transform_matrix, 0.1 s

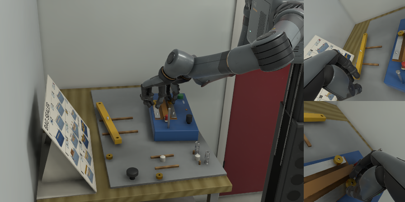R 431 -128 92, 0 0 -100, 55 -84 0, 17, tips 17 30 124, 25 64 125, 6 62 124, -14 43 56. L 521 151 207, -1 0 -100, -82 57 1, 12, tips 16 -33 124, 25 -61 125, 6 -61 124, -13 -40 67. Base. Camera 591 1430 840, -4 -90 -44, -100 3 3
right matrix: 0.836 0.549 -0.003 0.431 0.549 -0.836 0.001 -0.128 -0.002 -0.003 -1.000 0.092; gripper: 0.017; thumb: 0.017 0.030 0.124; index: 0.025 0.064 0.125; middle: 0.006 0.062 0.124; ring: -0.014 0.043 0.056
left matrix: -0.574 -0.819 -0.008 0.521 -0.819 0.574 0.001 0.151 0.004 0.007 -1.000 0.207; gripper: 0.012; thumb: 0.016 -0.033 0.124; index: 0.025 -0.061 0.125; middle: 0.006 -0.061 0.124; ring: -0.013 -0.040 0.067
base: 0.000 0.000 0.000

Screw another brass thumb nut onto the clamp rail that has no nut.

right matrix: 0.583 0.812 -0.003 0.431 0.812 -0.583 0.000 -0.128 -0.002 -0.003 -1.000 0.094; gripper: 0.019; index: 0.025 0.065 0.124; middle: 0.006 0.064 0.124; ring: -0.013 0.042 0.056
left matrix: -0.574 -0.819 -0.008 0.520 -0.819 0.574 0.002 0.150 0.003 0.007 -1.000 0.207; middle: 0.006 -0.061 0.125; ring: -0.013 -0.040 0.066
